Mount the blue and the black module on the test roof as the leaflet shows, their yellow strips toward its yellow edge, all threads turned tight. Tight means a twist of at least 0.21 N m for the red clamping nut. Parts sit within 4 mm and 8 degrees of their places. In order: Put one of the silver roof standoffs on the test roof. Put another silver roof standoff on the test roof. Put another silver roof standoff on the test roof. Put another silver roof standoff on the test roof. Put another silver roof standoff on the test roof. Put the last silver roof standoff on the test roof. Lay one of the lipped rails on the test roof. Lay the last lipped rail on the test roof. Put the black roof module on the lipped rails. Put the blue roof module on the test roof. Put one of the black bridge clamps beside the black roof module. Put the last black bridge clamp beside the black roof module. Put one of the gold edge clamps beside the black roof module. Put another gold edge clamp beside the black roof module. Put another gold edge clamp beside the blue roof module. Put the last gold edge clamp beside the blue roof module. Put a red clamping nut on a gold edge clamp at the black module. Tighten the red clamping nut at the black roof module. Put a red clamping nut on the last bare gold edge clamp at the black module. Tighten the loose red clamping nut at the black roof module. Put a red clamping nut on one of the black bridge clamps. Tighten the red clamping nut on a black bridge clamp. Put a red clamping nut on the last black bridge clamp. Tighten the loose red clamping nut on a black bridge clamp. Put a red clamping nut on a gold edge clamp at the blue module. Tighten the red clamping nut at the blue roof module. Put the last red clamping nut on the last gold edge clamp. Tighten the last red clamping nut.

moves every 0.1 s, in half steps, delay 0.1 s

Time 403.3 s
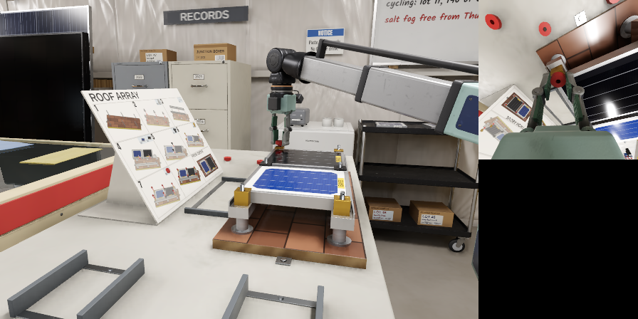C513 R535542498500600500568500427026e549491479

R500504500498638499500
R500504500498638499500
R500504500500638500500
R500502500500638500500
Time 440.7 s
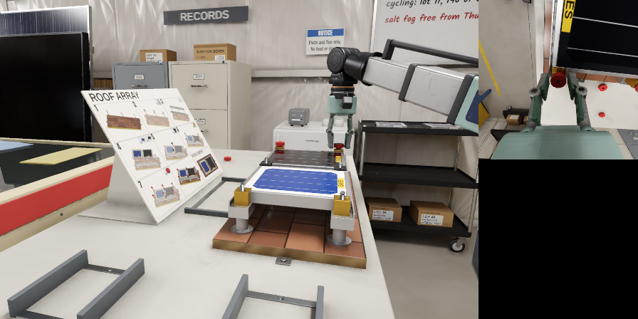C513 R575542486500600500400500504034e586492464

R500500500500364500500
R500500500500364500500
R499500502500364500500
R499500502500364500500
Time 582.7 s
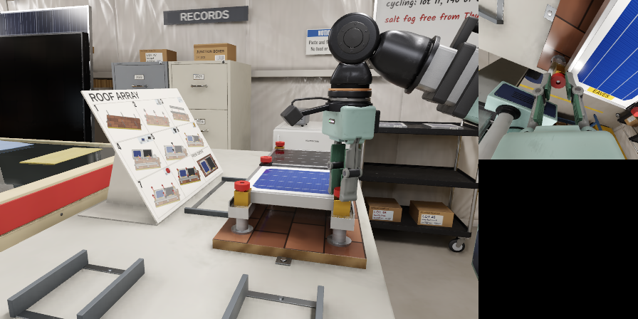C513 R543543380500600500491500600025e565495372

R500500500500520500500
R500500500500500500500
R500500500500458500500
R500500500500414500500
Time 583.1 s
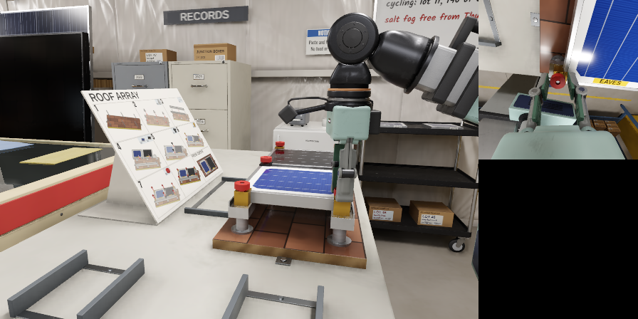C513 R542543380500600500513500599034e564495373

R500500500500382500500
R500500500500370500500
R500500500500366500500
R500500500500364500500
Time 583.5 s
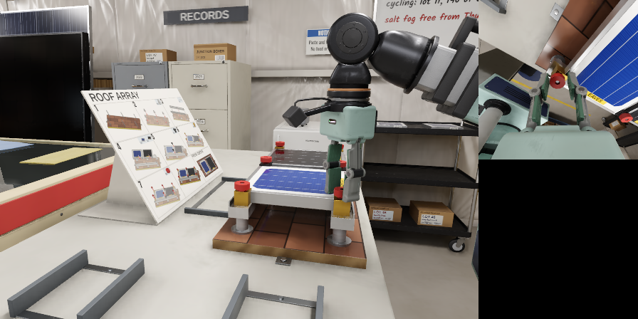C513 R542543380500600500458500591034e564495373

R500500500500364500500
R500500500500364500500
R500500500500364500500
R500500500500362500500
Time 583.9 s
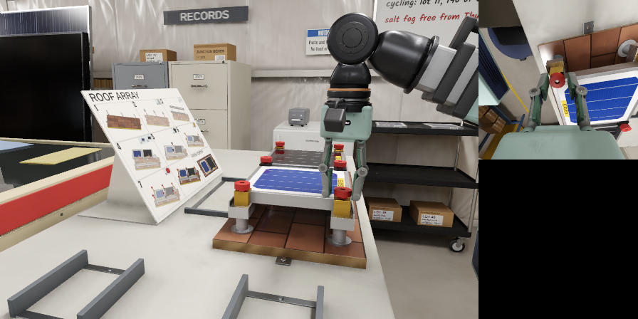C513 R542543380500600500407500536034e564495372

R500500500500362500500
R500500500500364500500
R500500500500364500500
R500500500500364500500
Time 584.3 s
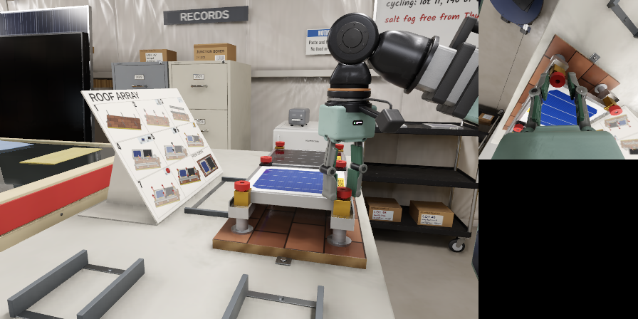C513 R542543380500600500409500459034e564495372

R500500500500364500500
R500500500500364500500
R500500500500364500500
R500500500500362500500
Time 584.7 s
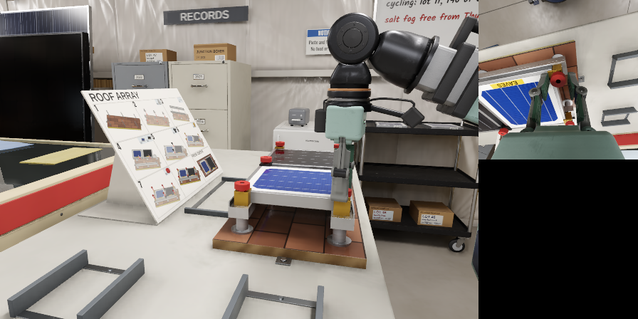C513 R542543380500600500464500407034e564495373

R500500500500362500500
R500500500500364500500
R500500500500364500500
R500500500500364500500
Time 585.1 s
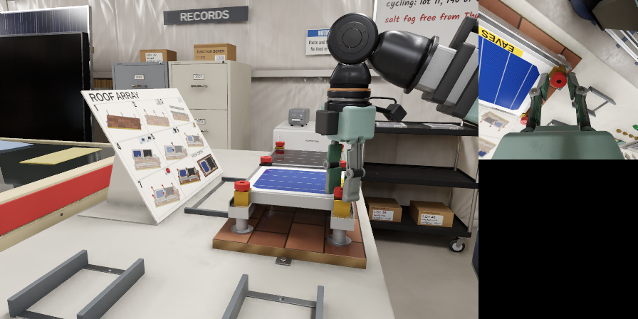C513 R542543380500600500540500408034e564495373

R500500500500364500500
R500500500500364500500
R500500500500364500500
R500500500500362500500
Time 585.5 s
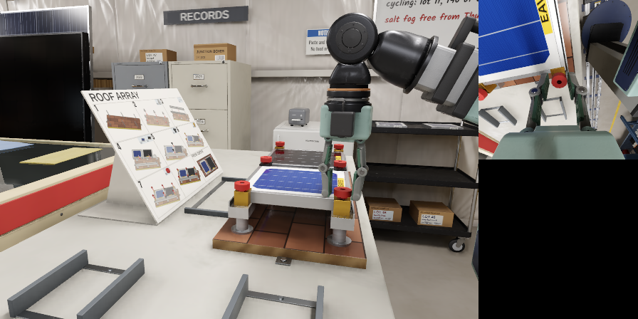C513 R542543380500600500593500463034e564495373

R500500500500362500500
R500500500500362500500
R500500500499364502500
R500500500499372502500
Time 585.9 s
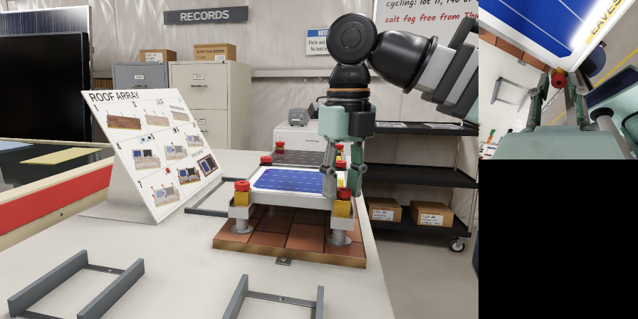C513 R542543380500600500592500540034e564495373

R500500500500408500500
R500500500500448500500
hold
R500500500500494500486
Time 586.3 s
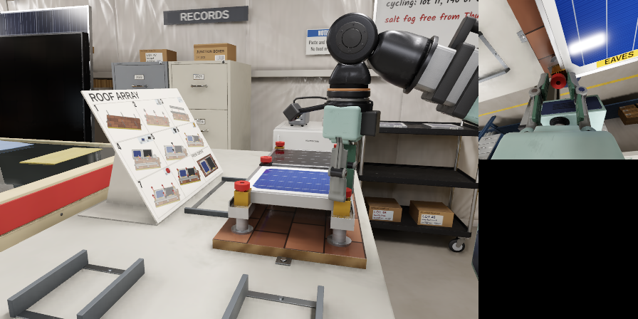C513 R542543380500600500555500584034e564495373

hold
hold
hold
hold
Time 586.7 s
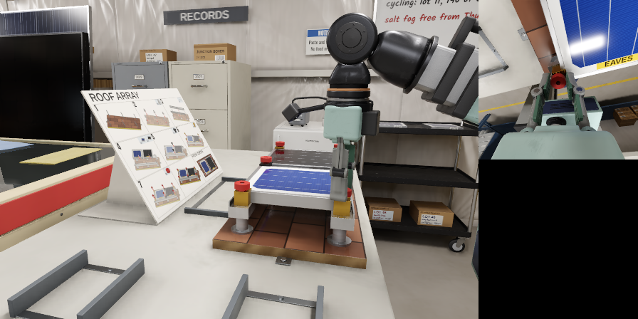C513 R542543380500600500552500585026e564495373

hold
R500500500500500500491
hold
hold
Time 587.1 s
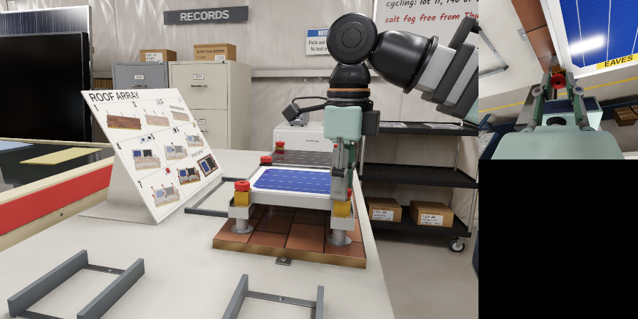C513 R542543380500600500553500585026e564495373

R500500500500544500500
R500500500500588500500
R500500500500622500500
R500500500500632500500
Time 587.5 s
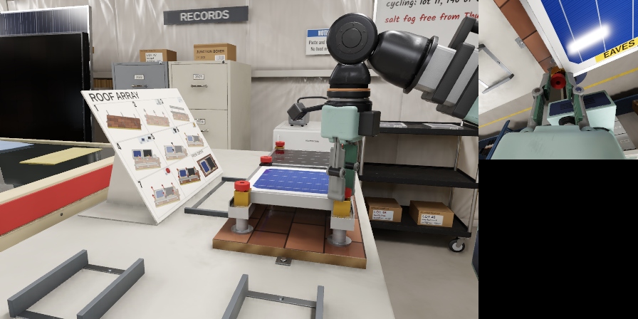C513 R542543381500600500574500567026e564495373

R498500499500634500500
R498500499500636500500
R498500499500636500500
R496498498500636500500
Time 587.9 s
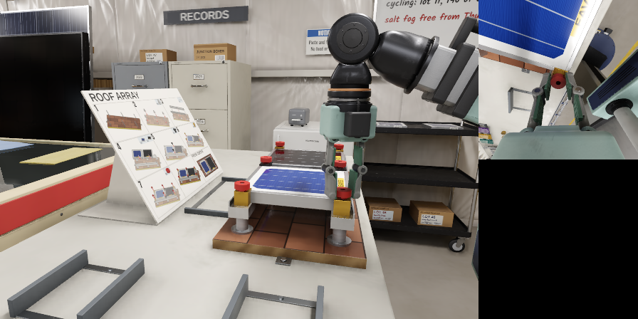C513 R543543381500600500600500496026e564495373

R496498498500636500500
R496498498500636500500
R496498498500638500500
R494498499500638500500
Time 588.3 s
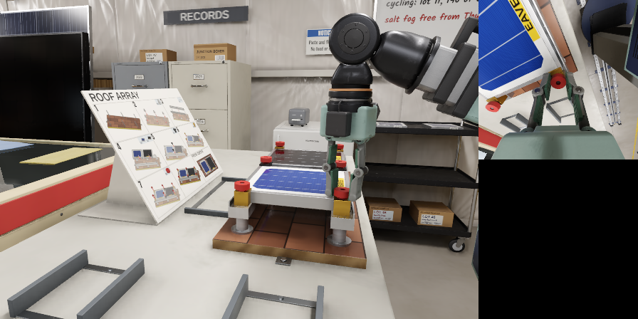C513 R543543381500600500569500427026e565495373

R494498499500638500500
R494498499500636500500
R493498501500636500500
R493498501500636500500
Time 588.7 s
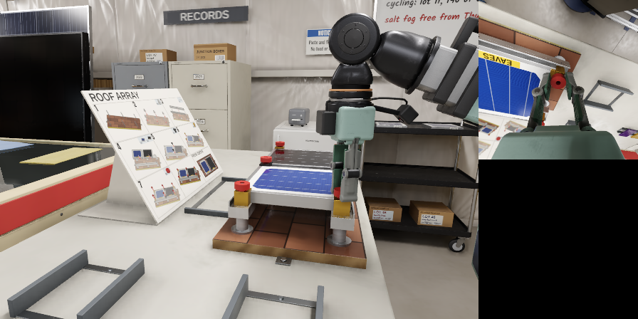C513 R543543380501600500497500400026e565495372

R495498502501636503500
R494498504501636503500
R494498504502638501500
R494498504502638501500
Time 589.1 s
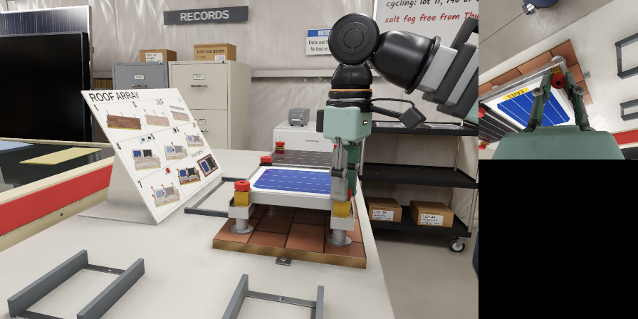C513 R543543380500600500428500431026e565495372

R495498504502638501500
R496498503502636501500
R497498501502636501504
R497498501502636501500
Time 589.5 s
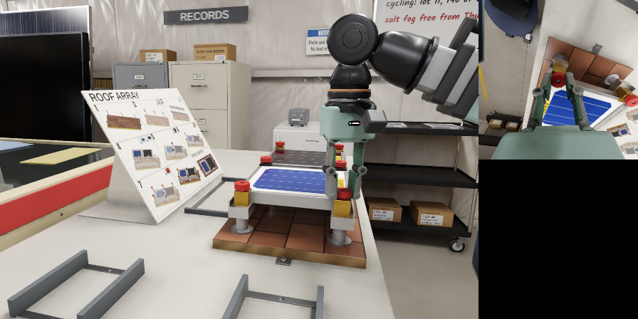C513 R543543380500600500400500502025e564495373

R497498501502636501500
R497498501500638500500
R496498500500638500500
R496498500500638500500
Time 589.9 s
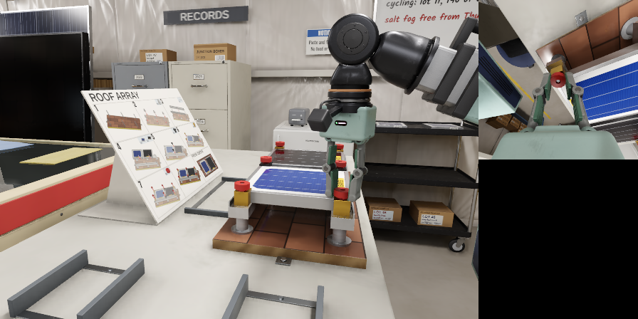C513 R543543380500600500431500572025e564495373

R496498500500636500500
R496498500500628500510
R495498502502592501509
R495498502502552501500
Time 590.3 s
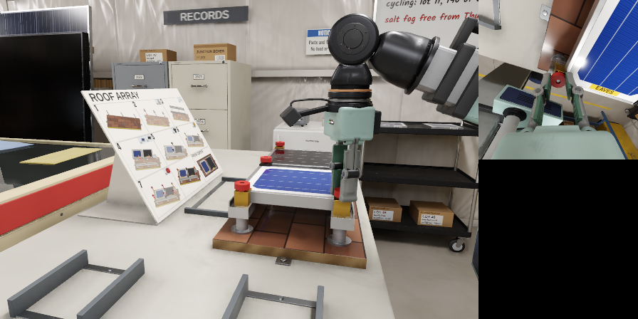C513 R543543380500600500499500600026e565495373

R499498502
R502498501500498500500
R500500500500458500500
R501500498500414500500
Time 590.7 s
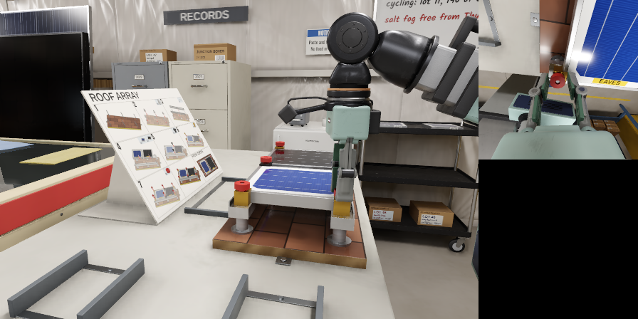C513 R542543381500600500511500599034e564495372

R501500498500384500500
R500500500500370500500
R500500500498366499500
R500500500498364499500
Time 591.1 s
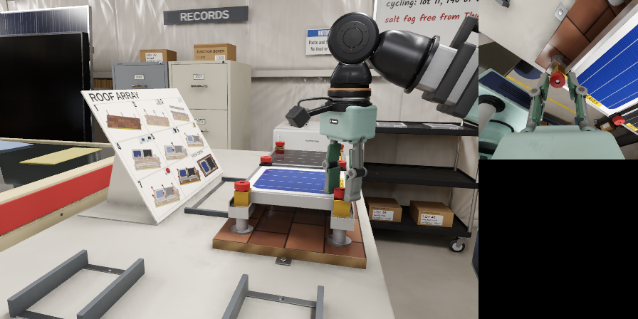C513 R542543380500600500450500587034e564495372

R500500500500362500500
R500500500500362500500
R500500500500364500500
R500500500500364500500
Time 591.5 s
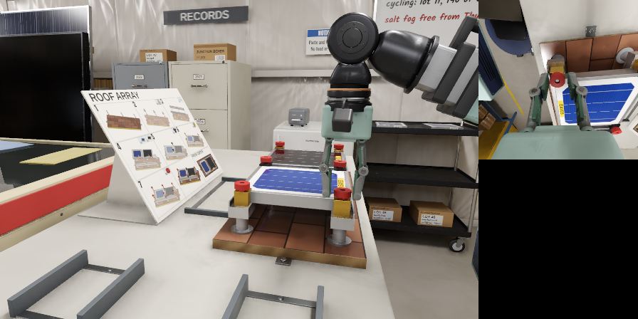C513 R542543380500600500403500526034e564495372

R500500500500364500500
R500500500500364500500
R500500500500364500500
R500500500500364500500
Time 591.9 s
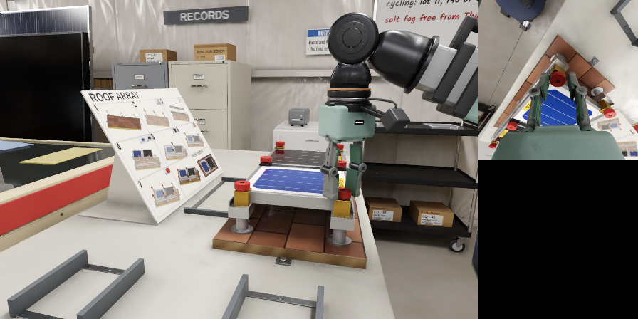C513 R542543380500600500413500451034e564495372

R500500500500362500500
R500500500500362500500
R500500500500362500500
R500500500500364500500
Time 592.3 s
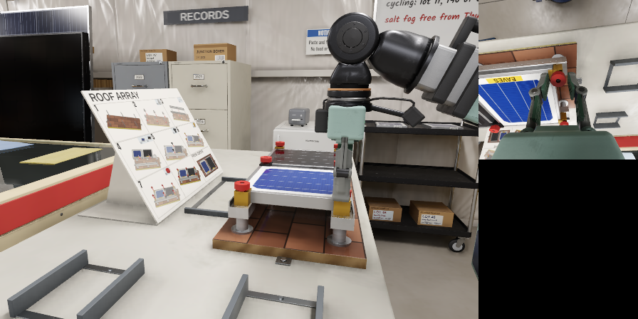C513 R542543380500600500473500404034e564495372

R500500500500364500500
R500500500500364500500
R500500500500364500500
R500500500500364500500
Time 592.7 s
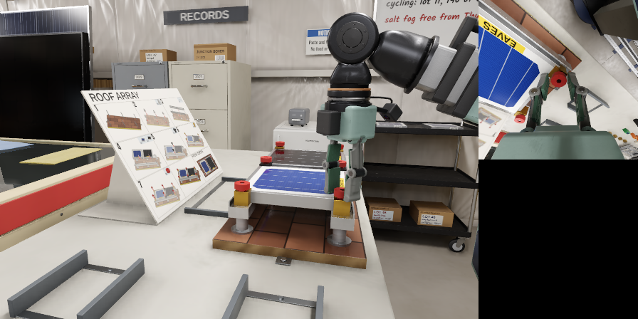C513 R542543380500600500549500413034e564495373

R500500500500364500500
R500500500500364500500
R500500500500364500500
R500500500500362500500
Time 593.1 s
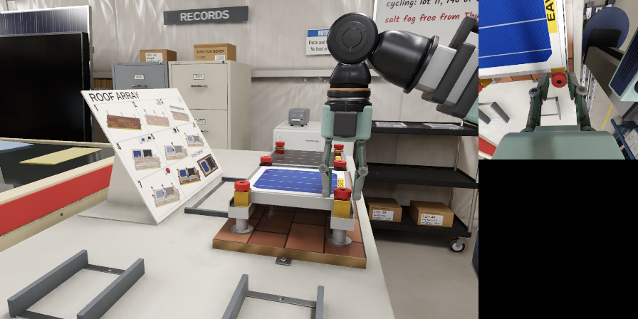C513 R542543380500600500596500472034e564495373

R500500500500362500500
R500500500500362500500
R500500500500364500500
R500500500500372500500
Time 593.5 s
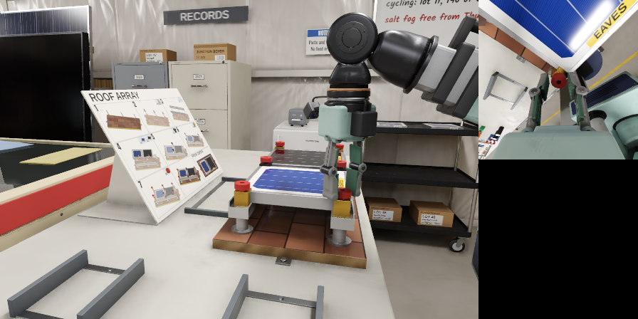C513 R542543380500600500587500549034e564495373

R500500500500408500500
R500500500500448500500
hold
R500500500500494500486
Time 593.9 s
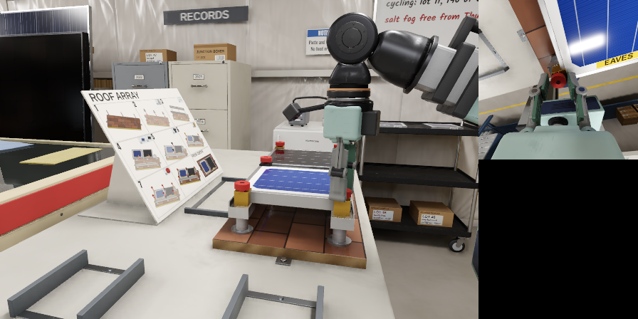C513 R542543380500600500554500584034e564495372

hold
hold
hold
hold
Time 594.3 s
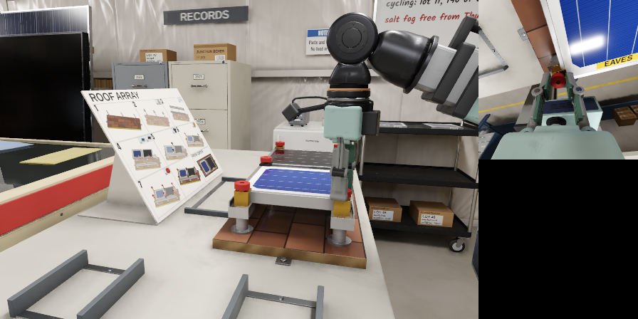C513 R542543380500600500552500585027e564495372

hold
R500500500500544500500
R500500500500588500490
R500500500500620500500
R500500500500632500500
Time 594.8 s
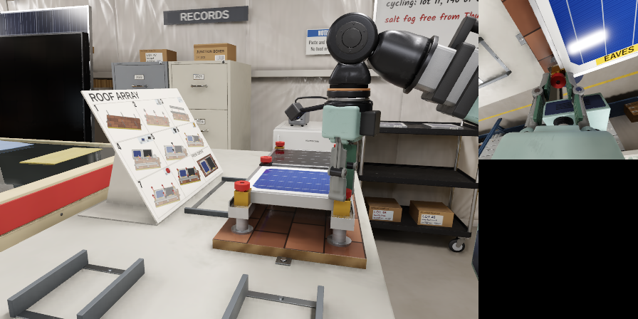C513 R542543380500600500568500573026e564495373

R498500499500636500500
R498500499500636500500
R498500499500636500500
R498500499502636501500
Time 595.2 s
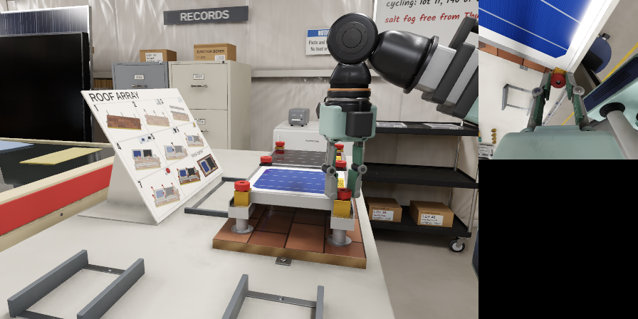C513 R543543381500600500600500506026e564495373

R496500498502636501500
R496500498500638500500
R496500500500638500500
R496500500499636502500
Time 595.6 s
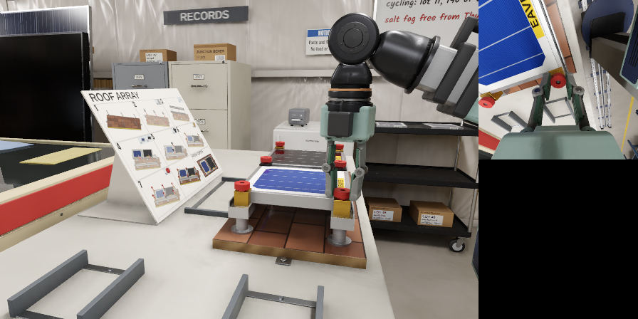C513 R543543381500600500575500434026e564495372

R496500500499636502500
R496500500502636501500
R495500502502638501500
R495498502502638501500
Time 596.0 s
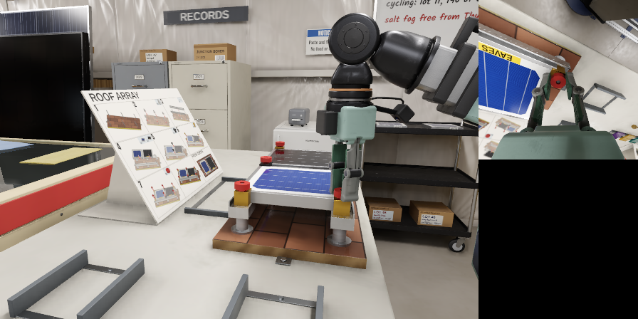C513 R543543380500600500507500400026e565495372

R495498502502636501500
R495498502502636501500
R495498502502636501500
R496498503501638503500
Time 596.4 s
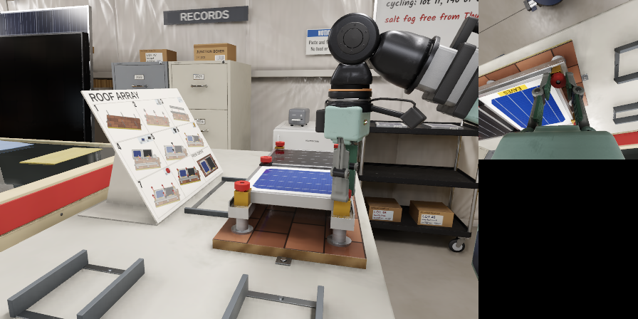C513 R543543380501600500435500424026e564495372

R496498503501638503500
R496498503501638503500
R496498503500636500500
R496498503500636500500
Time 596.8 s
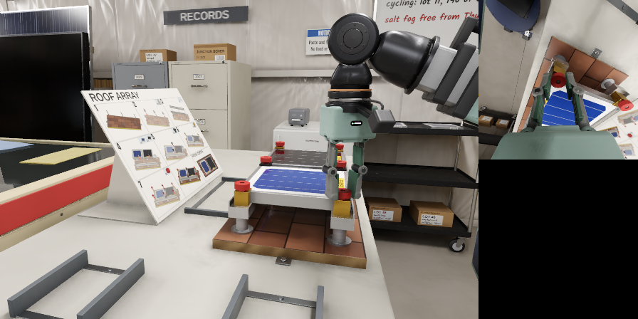C513 R543543380500600500400500493026e564495372

R496498503502636501500
R496498503502636501500
R497498501502638501500
R497498501502638501500
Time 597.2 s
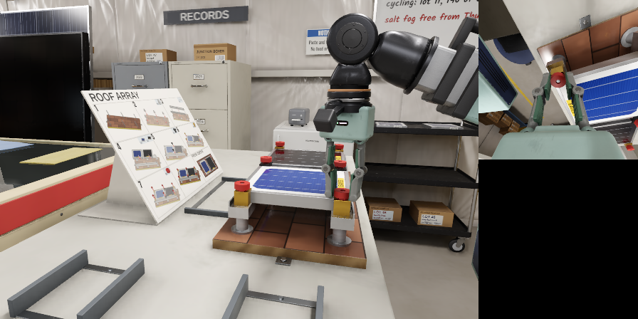C513 R543543380501600500424501565025e564495372

R497498501502638501500
R499498502502630501510
R499498502500592500508
R499496502500552500500
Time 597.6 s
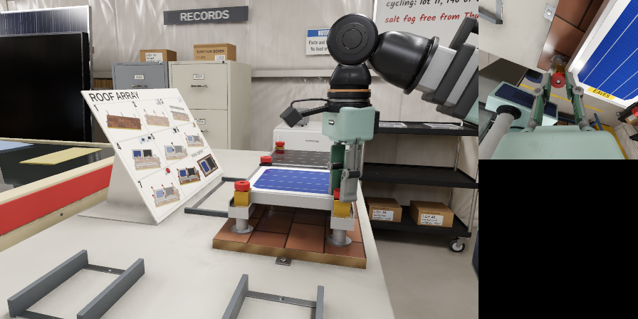C513 R543543380500600500491500600025e564495372

hold
R500500500500498500500
R500502500500454500500
R500502500500408500500
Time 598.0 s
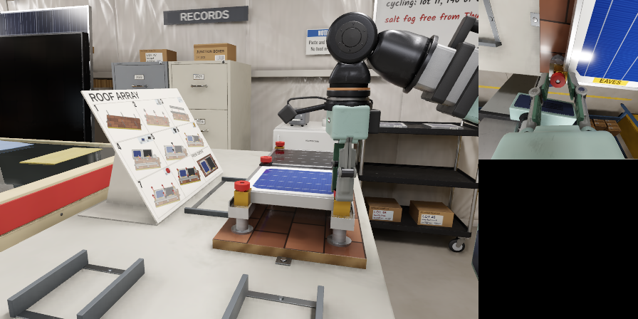C513 R542542380500600500513500599033e564495373

R500500500500374500500
R500500500500360500500
R500500500499356502500
R500500500499354502500
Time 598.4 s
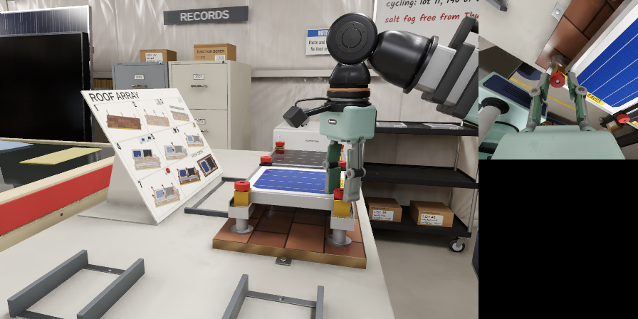C513 R542543380500600500455500589033e564495372

R500500500500354500500
R500500500500354500500
R500500500500354500500
R500500500500354500500
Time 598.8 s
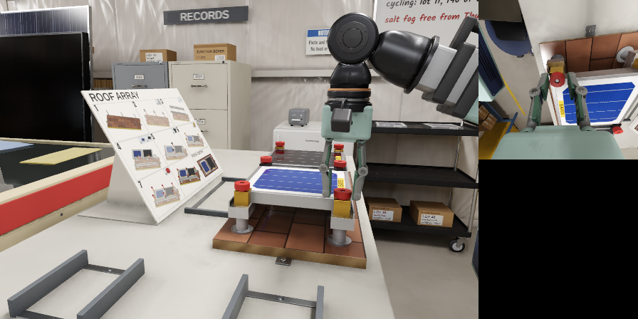C513 R542543380500600500404500527033e564495372

R500500500500354500500
R500500500500352500500
R500500500500352500500
R500500500500354500500
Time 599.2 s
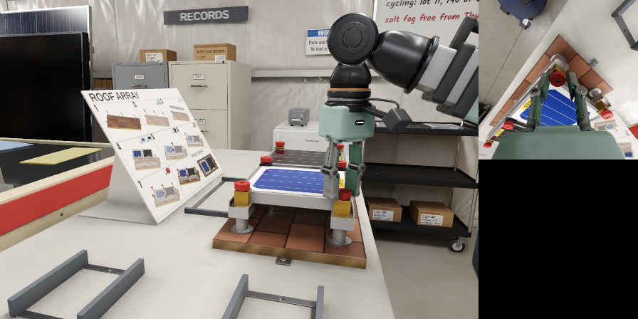C513 R542543380500600500416500446033e564495373

R500500500500354500500
R500500500500354500500
R500500500500354500500
R500500500500354500500
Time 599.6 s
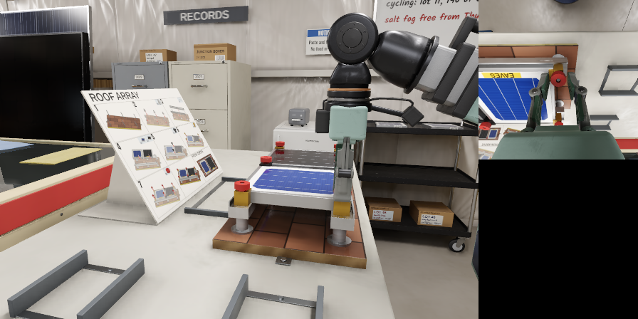C513 R542543380500600500484500401033e564495373

R500500500500354500500
R500500500500360500500
R500500500500400500500
R500500500500444500500
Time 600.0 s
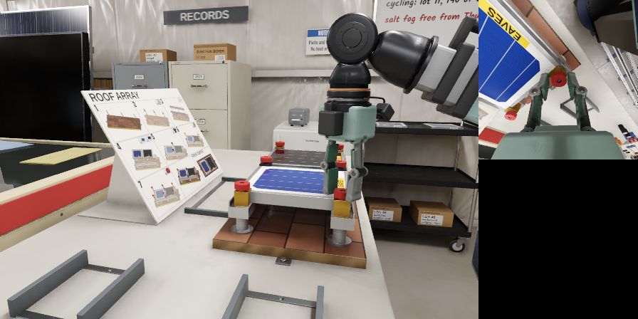C513 R542543380500600500562500421033e564495373

hold
R500500500500494500487
hold
hold
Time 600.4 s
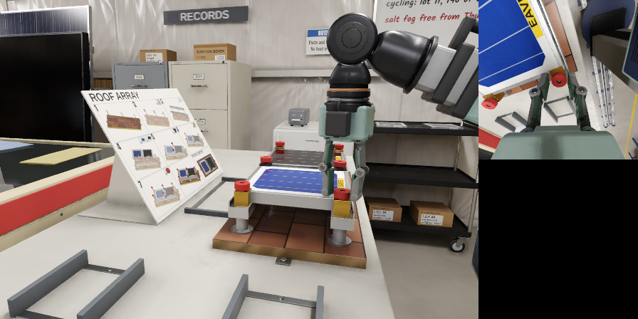C513 R542543380500600500579500439033e564495373

hold
hold
hold
R497500501502500501492
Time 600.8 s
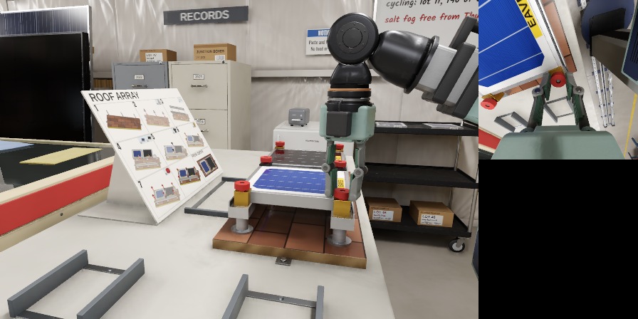C513 R543543380500600500579499439026e564495373

hold
hold
hold
R497500501499546502500
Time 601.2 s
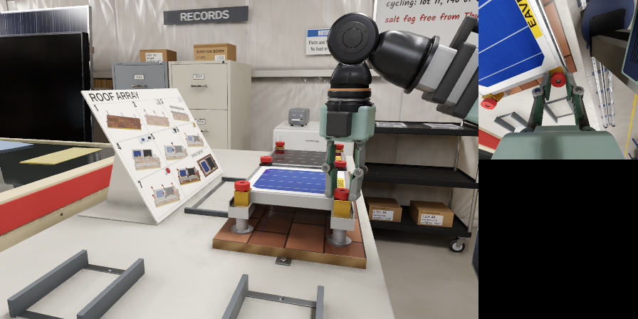C513 R543543380501600500579500439026e564495372

R497500501499594502500
R497500501500630500500
R497500501500642500500
R497500501500646500504
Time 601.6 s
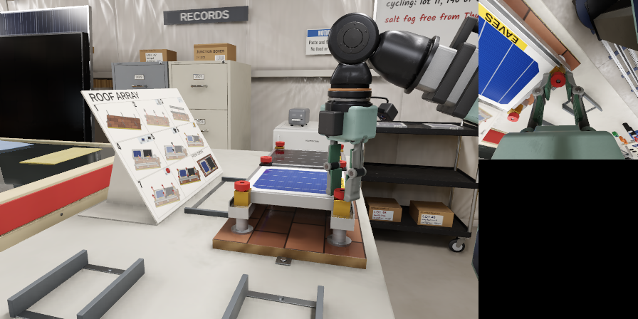C513 R543543380500600500540500409025e564495372

R497500501500646500500
R497500501500648500500
R497500501500648500500
R497498501500648500500
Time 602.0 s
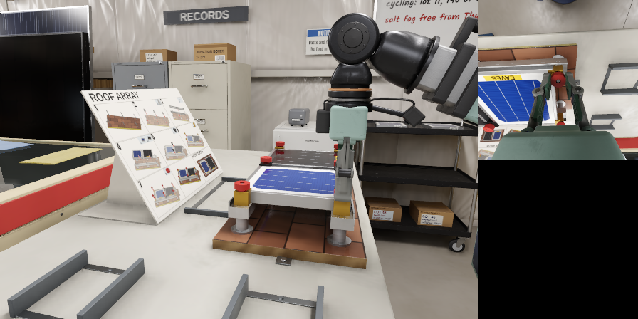C513 R543543380500600500460500408025e565495373

R497498501500648500500
R497498501501648498500
R497498501501648498500
R497498501501648498500
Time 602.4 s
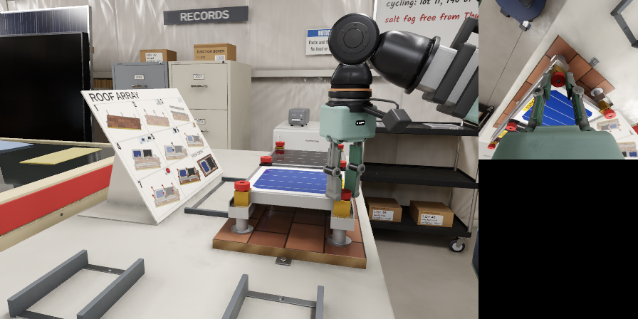C513 R543543380500600500405500468025e565495373

R497498501500648500500
R497498501500648500500
R497498501500640500500
R497498501500604500490
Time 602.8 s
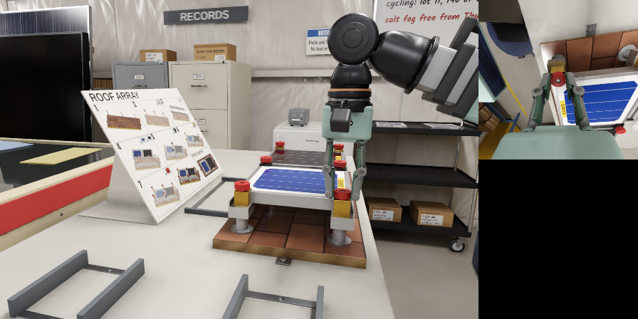C513 R543543380500600500412500548027e564495373

R497500501502558501490
R497500501502524501490
hold
hold
